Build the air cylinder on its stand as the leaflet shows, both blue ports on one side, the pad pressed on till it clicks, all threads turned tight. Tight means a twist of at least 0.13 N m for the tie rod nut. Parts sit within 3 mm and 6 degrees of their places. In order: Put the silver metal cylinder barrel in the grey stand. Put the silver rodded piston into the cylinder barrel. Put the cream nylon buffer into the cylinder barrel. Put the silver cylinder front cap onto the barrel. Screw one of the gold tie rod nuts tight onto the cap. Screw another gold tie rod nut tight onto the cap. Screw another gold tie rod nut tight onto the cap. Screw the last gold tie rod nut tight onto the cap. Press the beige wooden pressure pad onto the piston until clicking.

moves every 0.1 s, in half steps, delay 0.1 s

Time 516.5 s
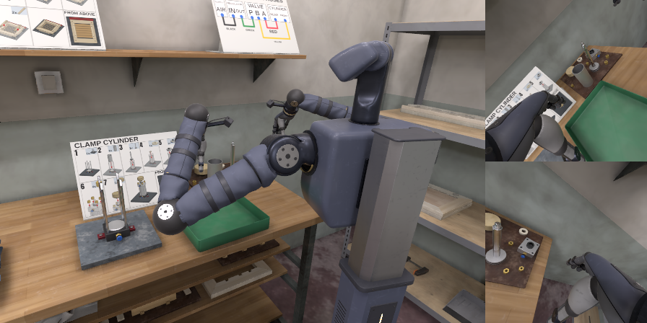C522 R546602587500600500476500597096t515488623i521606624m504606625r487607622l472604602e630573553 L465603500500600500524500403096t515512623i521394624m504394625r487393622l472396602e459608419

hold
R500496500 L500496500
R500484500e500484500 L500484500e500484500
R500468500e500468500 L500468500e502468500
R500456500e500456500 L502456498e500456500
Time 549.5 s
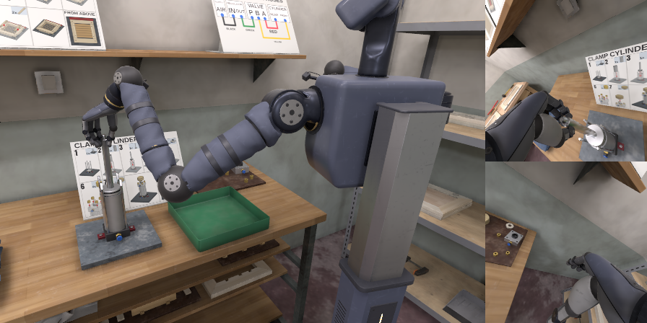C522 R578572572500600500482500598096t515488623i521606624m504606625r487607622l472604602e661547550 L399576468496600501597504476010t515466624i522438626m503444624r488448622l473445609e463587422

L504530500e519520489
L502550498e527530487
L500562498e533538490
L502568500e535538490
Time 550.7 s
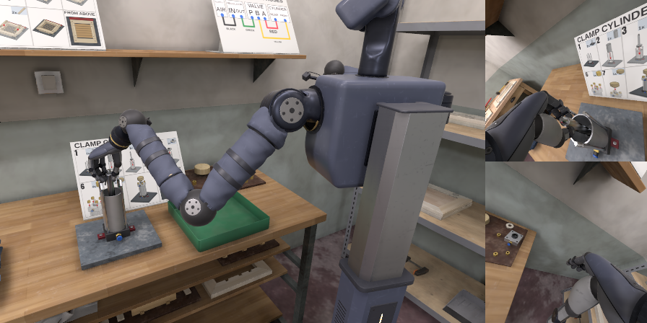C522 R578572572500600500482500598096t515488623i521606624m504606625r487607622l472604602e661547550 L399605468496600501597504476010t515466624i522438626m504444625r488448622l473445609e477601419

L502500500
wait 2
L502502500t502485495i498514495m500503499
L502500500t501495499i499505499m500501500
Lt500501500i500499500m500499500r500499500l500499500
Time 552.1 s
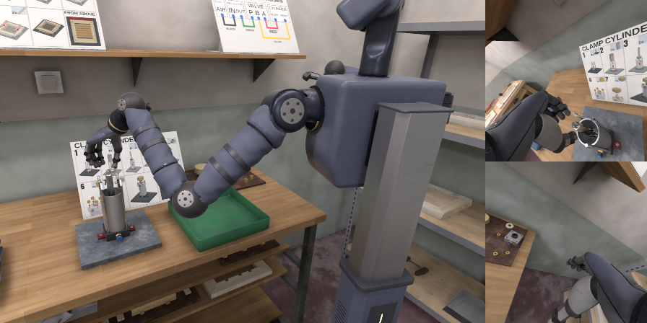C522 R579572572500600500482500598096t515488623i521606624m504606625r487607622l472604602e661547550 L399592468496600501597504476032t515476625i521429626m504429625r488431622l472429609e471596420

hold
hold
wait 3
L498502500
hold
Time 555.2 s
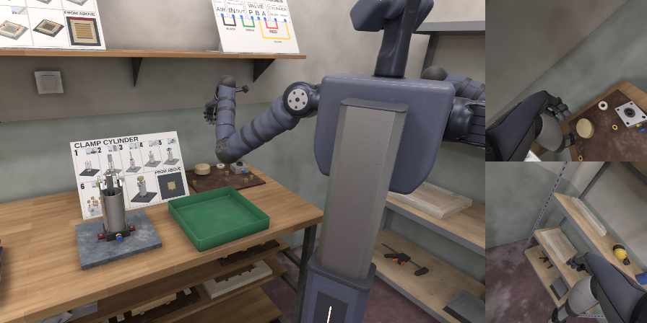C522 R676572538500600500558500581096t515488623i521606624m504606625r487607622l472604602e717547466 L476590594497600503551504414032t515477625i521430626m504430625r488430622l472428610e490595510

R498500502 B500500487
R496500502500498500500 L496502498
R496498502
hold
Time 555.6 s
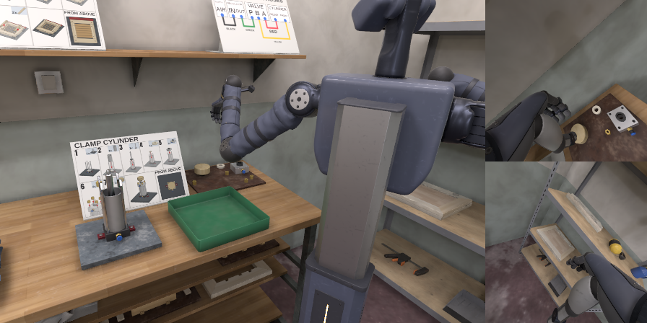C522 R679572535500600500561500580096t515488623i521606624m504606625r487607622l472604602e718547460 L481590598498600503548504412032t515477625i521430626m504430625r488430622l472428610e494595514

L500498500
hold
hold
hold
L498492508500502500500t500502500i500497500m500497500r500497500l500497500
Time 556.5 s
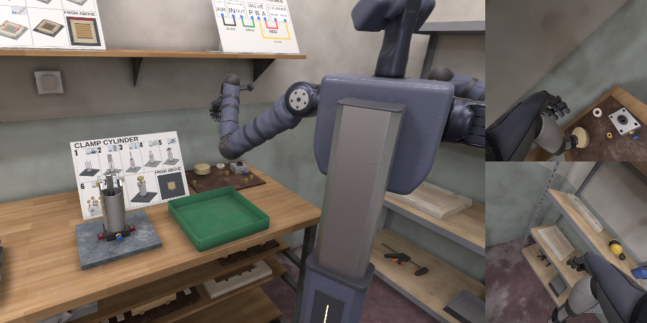C522 R679572536500600500560500580096t515488623i521606624m504606625r487607622l472604602e718547460 L480590602498600503546503411049t515485625i521421626m504421625r488420622l472418610e493593516

L493584558500512498500
L493586558500512500500
L491586556500510500500
L493586554500510500500
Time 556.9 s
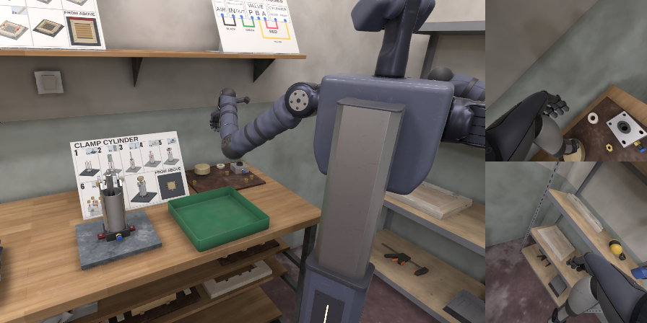C522 R679572536500600500560500580096t515488623i521606624m504606625r487607622l472604602e718547460 L478608614499600502538502407056t515489625i521418626m504418625r488416622l472415610e496594519

L493588552500512500500
L494590544500512500500
L496590536500510500500
L499582524500510500500
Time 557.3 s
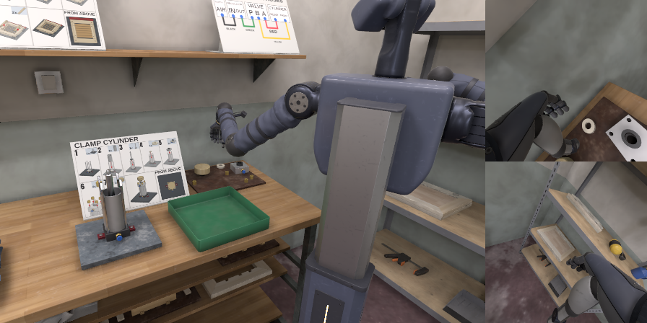C522 R679572536500600500560500580096t515488623i521606624m504606625r487607622l472604602e718547460 L476627625500600500530500405056t515489625i521418626m504417625r488416622l472415610e499593525

L499572514500508500500
L500558506500506500500
L500546504
L500532502502502500500
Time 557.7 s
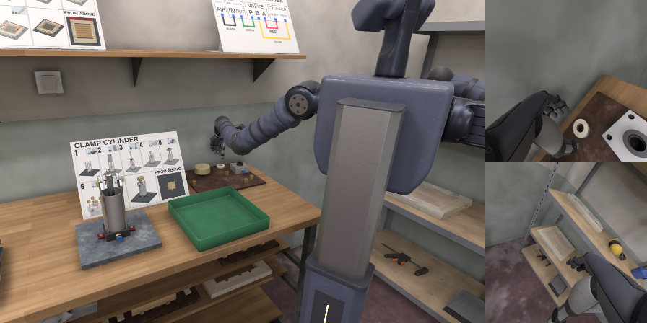C522 R679572536500600500560500580096t515488623i521606624m504606625r487607622l472604602e718547460 L476643629500600499524499403056t515489625i521418626m504417625r488416622l472415610e503593529

L500518500
L500508498
hold
hold
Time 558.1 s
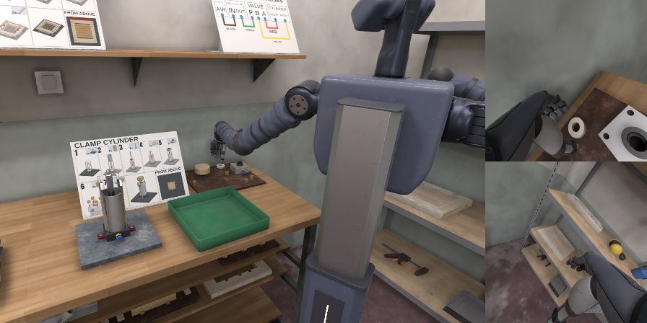C522 R679572536500600500560500580096t515488623i521606624m504606625r487607622l472604602e718547460 L476648629500600500523500403056t515489625i521418626m504417625r488416622l472415610e504594530

hold
hold
L500516502
L500534502
L502540502
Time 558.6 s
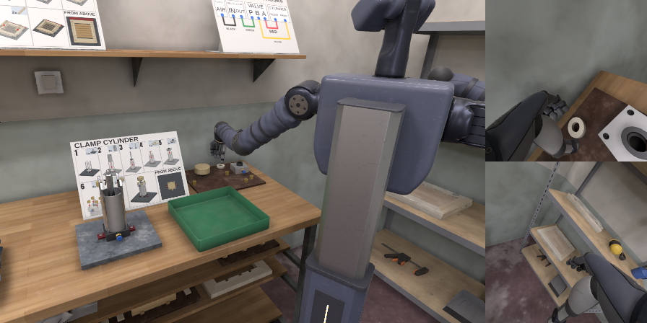C522 R679572536500600500560500580096t515488623i521606624m504606625r487607622l472604602e718547460 L476649630500600500523500403056t515489625i521418626m504417625r488416622l472415610e505594530

L502536502
L500528500
L500516498
L500508498
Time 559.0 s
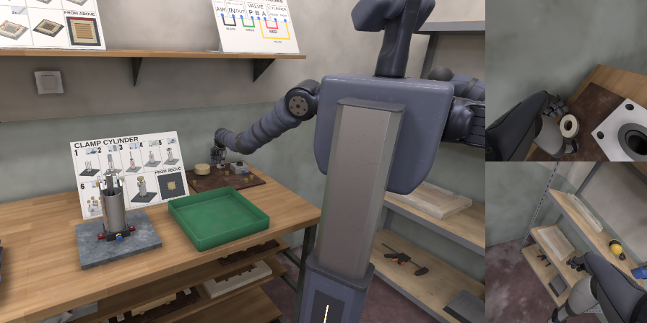C522 R679572536500600500560500580096t515488623i521606624m504606625r487607622l472604602e718547460 L476657630500600500523500403056t515489625i521418626m504417625r488416622l472415610e507594533

L500508498498500500500i500499500
Lt501501500
Li499499499
hold
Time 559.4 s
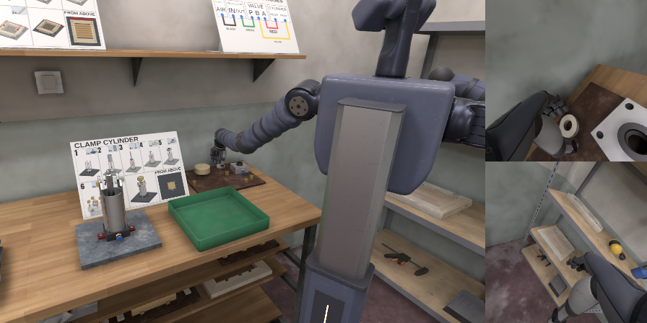C522 R679572535500600500560500580096t515488623i521606624m504606625r487607622l472604602e718547460 L476657630500600500523500403056t515489624i521418626m504417625r488416622l472415610e507593533

Li499498500
Li500499500
Li501500500
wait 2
Li500500501
Lt500501500
Lt500496500i500505500m500504500r500504500l500503500
Lt500495500m500505500r500505500
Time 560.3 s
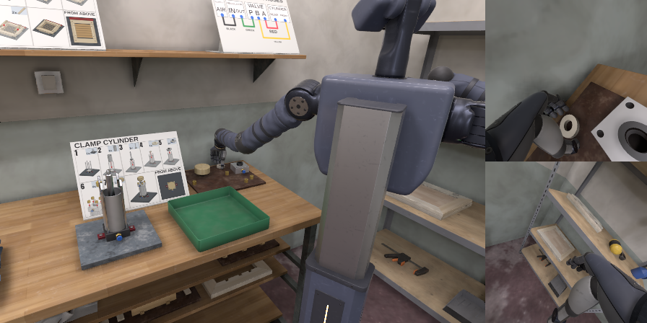C522 R679572535500600500560500580096t515488623i521606624m504606625r487607622l472604602e718547460 L476657630500600500523500403057t515489624i521418626m504417625r488416622l472415610e507593533

Lm500505500r500505500l500503500
L500506498t500495500i500505500m499500500r500505500l500503500
Lt500495500i500505500r500505500l500503500
Lr500505500l500503500
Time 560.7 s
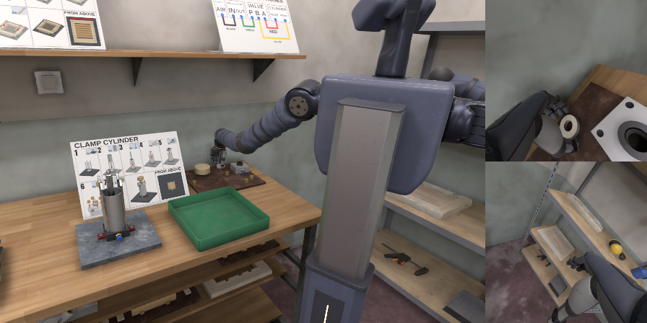C522 R679572535500600500560500580096t515488623i521606624m504606625r487607622l472604602e718547460 L476657630500600500523500403051t515487624i521422625m504420625r488422622l472419610e507593533

Lt500495500i500505500m501500500r500505500l500503500
Lt500495500i500505500r500506500l500503500
Lt500495500r500506500l500503500
Lt500495500i500505500r500506500l500504500
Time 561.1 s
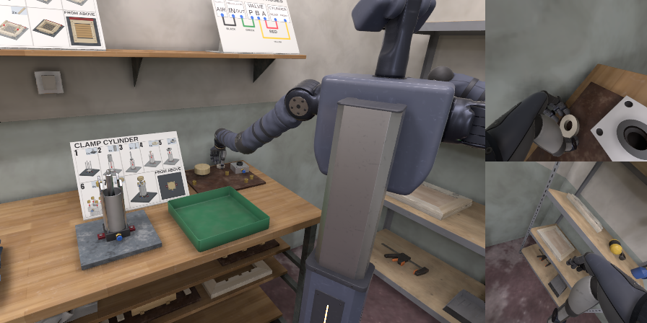C522 R679572535500600500560500580096t515488623i521606624m504606625r487607622l472604602e718547460 L476657630500600500523500403046t515484625i521428625m504419625r488429622l472423610e507593533

Lt500495500i500505500r500506500
Lt500497500i500501500r500496500
Lt500492499i500503499m500502500
Lt501487497i499505498m500503499
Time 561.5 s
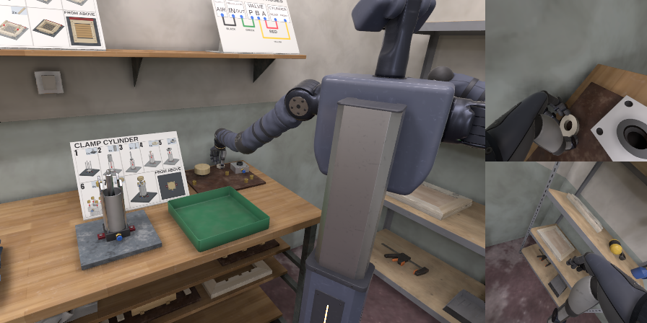C522 R679572535500600500560500580096t515488623i521606624m504606625r487607622l472604602e718547460 L476657630500600500523500403043t515483625i521430626m504419625r488435622l472427610e507593533

Lt501486497i499506498m500503499
L502502500t501488498i499508499m500504500r500502500l500502500
L502498498i500508499
L500498498i500509499r500503499l500503500
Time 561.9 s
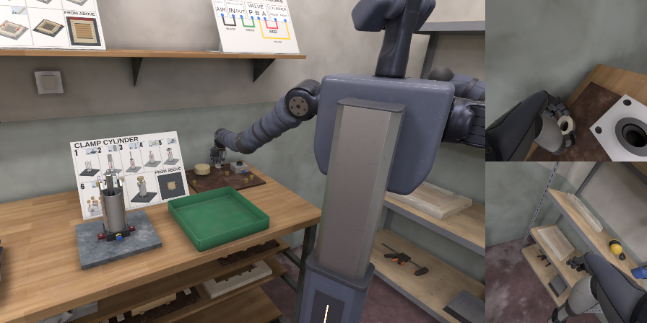C522 R679572536500600500560500580096t515488623i521606624m504606625r487607622l472604602e718547460 L476657630500600500523500403033t516475623i521431625m504423625r488429622l472427610e507593533

Lt500495500i500507499r500503499
L500498500t500494499
Li500505499r500501500
Lt500491499i500506499m500502500l500502500
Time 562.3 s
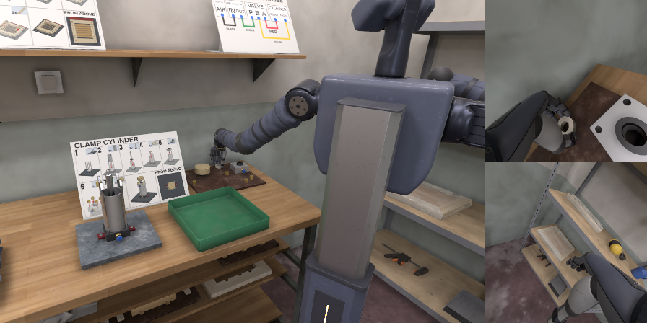C522 R679572536500600500560500580096t515488623i521606624m504606625r487607622l472604602e718547460 L476657630500600500523500403033t515477624i521433625m504425625r487431622l472430610e507594533

hold
L500490500
L500472498500498500500
L498448496500496500500
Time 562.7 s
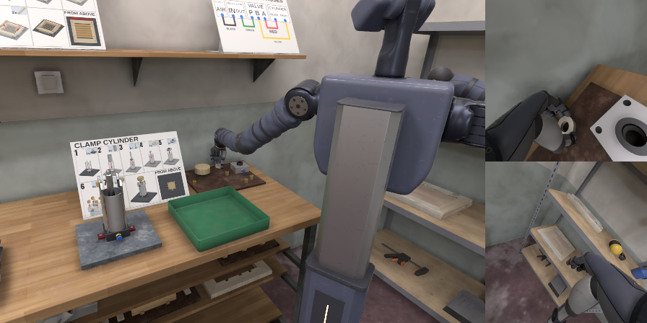C522 R679572536500600500560500580096t515488623i521606624m504606625r487607622l472604602e718547460 L476656630500600500523500403033t515477625i521433626m504425625r487431622l472432610e507594533

L496426494500492500500
L493410488500488500500
L489402479500486500500t501490498i499507498
L485402469500486500500t501489497i499508498m500502499
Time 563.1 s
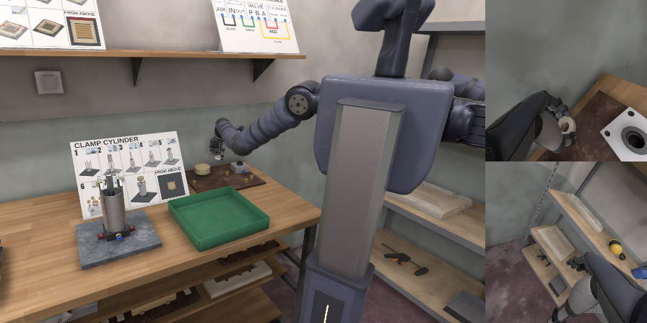C522 R679572536500600500560500580096t515488623i521606624m504606625r487607622l472604602e718547460 L475641628500600500529500404033t515477625i521433626m504425625r487431622l472432610e502594528

L482406459500484500500t501488497m500503499r500502500
L476410449498484500500t501487497i500509498
L471418441498484498500
L467426434500484498500r501503499
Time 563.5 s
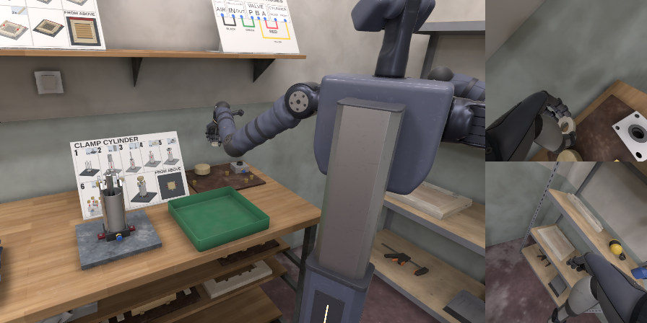C522 R679572536500600500560500580096t515488623i521606624m504606625r487607622l472604602e718547460 L471620620499600500540500408032t515476624i521433626m504425625r487431622l472432610e496593521

L464434426498484500500
L462442420498484500500
L460450416498484500500
L458458414498484500500r500501500
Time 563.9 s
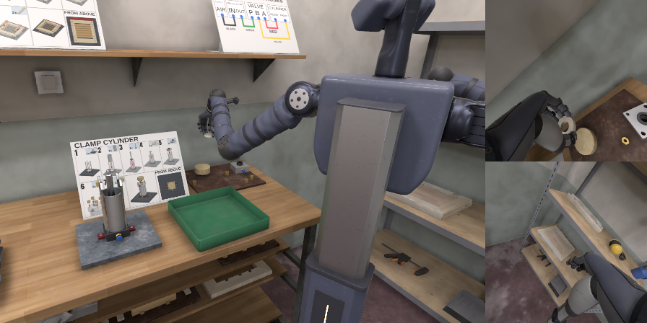C522 R679572536500600500560500580096t515488623i521606624m504606625r487607622l472604602e718547460 L464605604500600500551500414032t515476624i521434626m504426625r488431622l472432610e492593513

L456464410498484500500
L454470408498484500500
L454476408498484500500
L452480408498484500500
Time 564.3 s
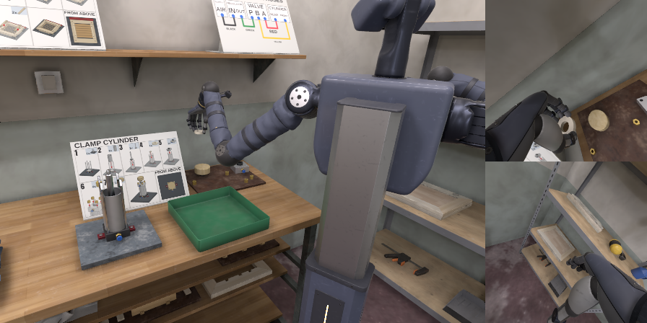C522 R679572536500600500560500580096t515488623i521606624m504606625r487607622l472604602e718547460 L454596584500600500562500421032t515476624i521434626m504426625r488431622l472432610e491596505

L453482406498484500500e494506456
L455486404500484500500e494506454
L455490404500484500500e498506456
L453492406498484500500
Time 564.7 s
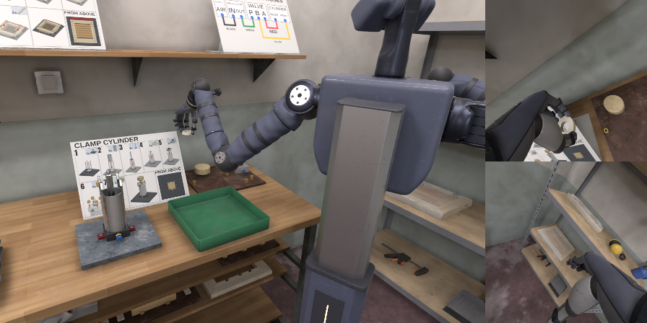C522 R679572536500600500560500580096t515488623i521606624m504606625r487607622l472604602e718547460 L444592564499600500571501430032t515476624i521434626m504426625r488431622l472432610e490598495

L453494406498484500500
L455496406498484500500
L455496406498484500500t500492498i499507498m500501499
L455496406500484500500
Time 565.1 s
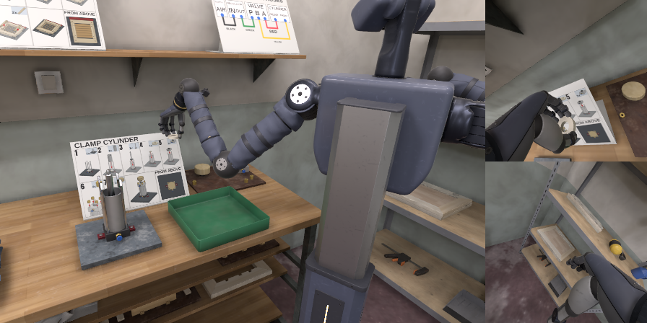C522 R679572536500600500560500580096t515488623i521606624m504606625r487607622l472604602e718547460 L434591543500600500579500439032t515476624i521434626m504426625r488431622l472432610e490599486

L455496404500484500500m500501500
L455496404500484500500i500506498
L455496406498484500500
L453498406498484500500
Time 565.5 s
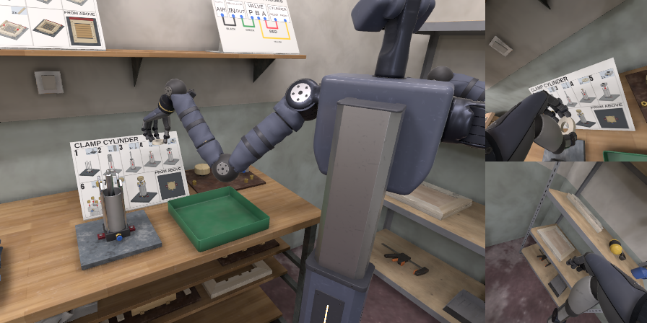C522 R679572536500600500560500580096t515488623i521606624m504606625r487607622l472604602e718547460 L424590521500600500586500449033t515477624i521434625m504425625r488431622l472432610e490598478

L453498406500484502500t501489498i500507498
L455498406500484502500t501490499
L455500406498484500500t501489498m500502499
L455502406498484500500t501488497i499508498r500502499
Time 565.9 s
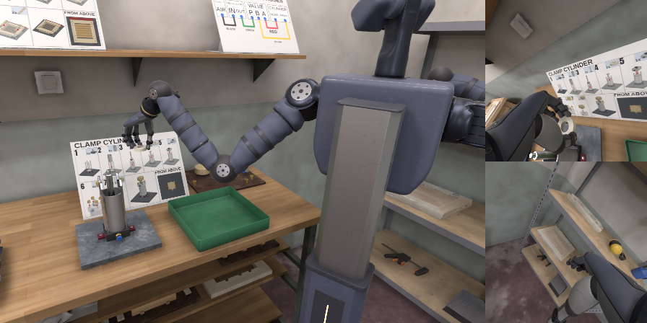C522 R679572536500600500560500580096t515488623i521606624m504606625r487607622l472604602e718547460 L414589500500600500592500460032t515477624i521434625m504425625r488431622l472432610e489595470

L456502408500484502500t501487497
L460504416500486502500m500502500
L464506426500488500500r500501500
L471508439500490500500
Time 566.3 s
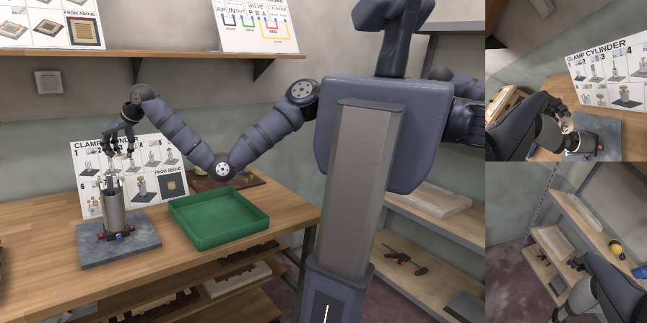C522 R679572536500600500560500580096t515488623i521606624m504606625r487607622l472604602e718547460 L404590480500600500596500471032t515477624i521434625m504426625r487431621l472432610e488591462

L478510453
L486512467498496502500t501490498i500508498
L491514484t500492499i500507499m500501500
L496510494
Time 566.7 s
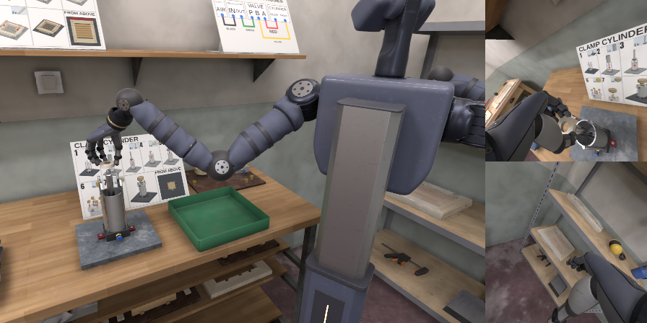C522 R679572536500600500560500580096t515488623i521606624m504606625r487607622l472604602e718547460 L399592469500600500597500476032t515477624i521434625m504426625r487431622l472432610e487588458

hold
Lt501491498i499506498
hold
hold
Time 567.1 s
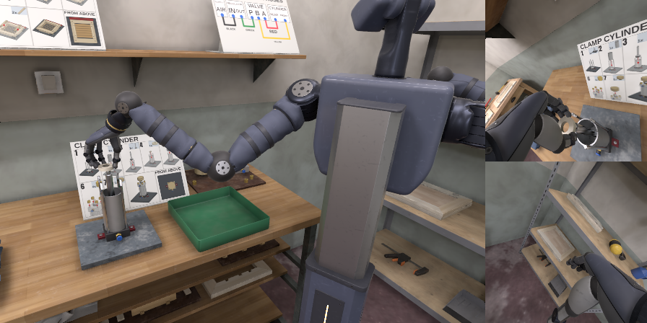C522 R679572536500600500560500580096t515488623i521606624m504606625r487607622l472604602e718547460 L399593469500600500597500476033t515477625i521434626m504426625r487431622l472432610e488588458

hold
L502502506
L502504510
L502506510502500500500
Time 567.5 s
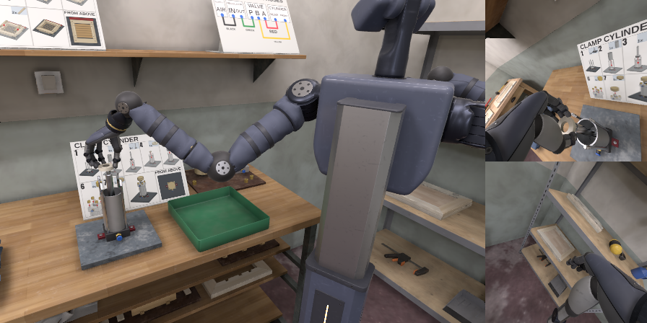C522 R679572536500600500560500580096t515488623i521606624m504606625r487607622l472604602e718547460 L399594469500600500597500476033t515477624i521434625m504426625r487431622l472432610e488589458

L502510508
L502516506
L500522502e508506494
L500522500e509504486
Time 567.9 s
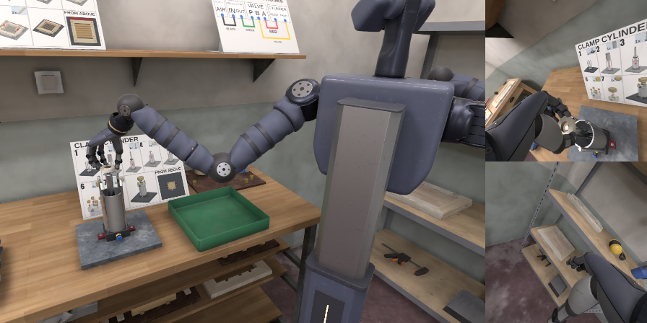C522 R679572536500600500560500580096t515488623i521606624m504606625r487607622l472604602e718547460 L399596471500600500597500476033t515477624i521434625m504426625r487431622l472432610e488590459

L500518498e507502486
L500514498
L500512500
hold
